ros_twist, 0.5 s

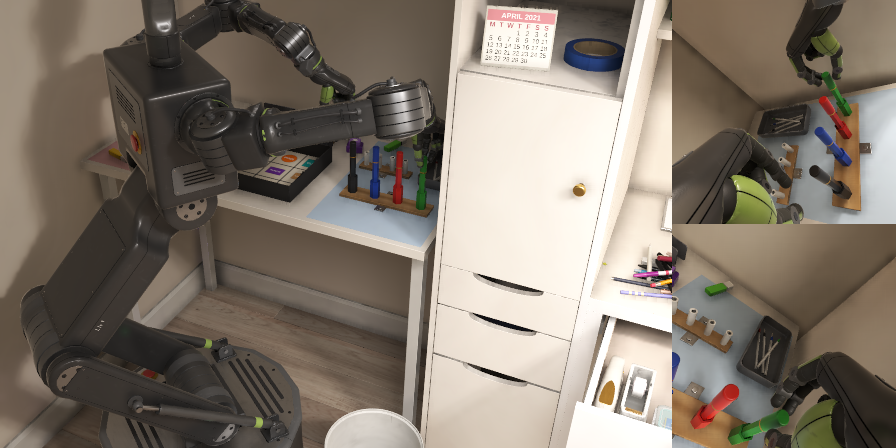R 559 -132 141, 0 0 -100, 88 48 0, 20, tips 15 29 124, 24 64 125, 6 64 126, -10 40 66, -21 39 59. L 438 51 193, 0 -1 -100, -94 34 0, 8, tips 15 -30 125, 15 -64 126, 6 -43 74, -10 -40 66, -22 -40 59. Base. Camera -402 -1419 1006, 41 73 -55, 87 -49 0

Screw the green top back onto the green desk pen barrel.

right_twist: {linear: {x: 0.000, y: -0.001, z: -0.001}, angular: {x: 0.00, y: 0.00, z: -0.16}}
right_gripper: {position: 0.011}
right_thumb: {thumb_x: 0.000, thumb_y: -0.001, thumb_z: 0.000}
right_index: {index_x: -0.002, index_y: -0.002, index_z: 0.000}
right_middle: {middle_x: 0.000, middle_y: -0.004, middle_z: 0.000}
right_ring: {ring_x: 0.000, ring_y: 0.000, ring_z: 0.000}
right_little: {little_x: 0.000, little_y: 0.000, little_z: 0.000}
left_twist: {linear: {x: 0.000, y: 0.000, z: 0.000}, angular: {x: 0.00, y: 0.00, z: 0.00}}
left_gripper: {position: 0.008}
left_thumb: {thumb_x: 0.000, thumb_y: 0.000, thumb_z: 0.000}
left_index: {index_x: 0.000, index_y: 0.000, index_z: 0.000}
left_middle: {middle_x: 0.000, middle_y: 0.000, middle_z: 0.000}
left_ring: {ring_x: 0.000, ring_y: 0.000, ring_z: 0.000}
left_little: {little_x: 0.000, little_y: 0.000, little_z: 0.000}
cmd_vel: {linear: {x: 0.000, y: 0.000}, angular: {z: 0.000}}
